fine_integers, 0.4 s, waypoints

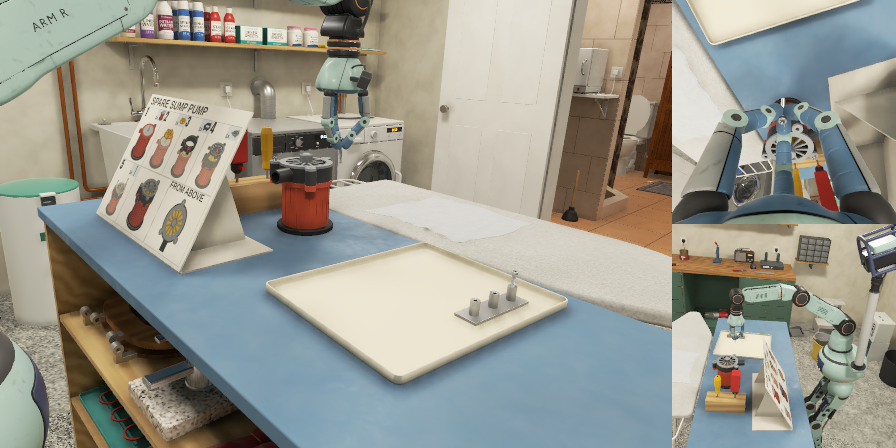R 656 101 212, 0 0 -100, -66 75 0, 0, tips 0 -9 146, 6 3 146, -7 4 146. Base. Camera 2 -598 358, 65 70 -31, 74 -67 4
65599,10099,21166,-11012,29385,-34,22,0,-946,14554,591,319,14565,-727,372,14599,0,0,0

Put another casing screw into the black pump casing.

65394,17918,20453,-12383,28839,-14,0,0,-489,14335,-101,-69,14172,-19,-97,14196,-3,9,0
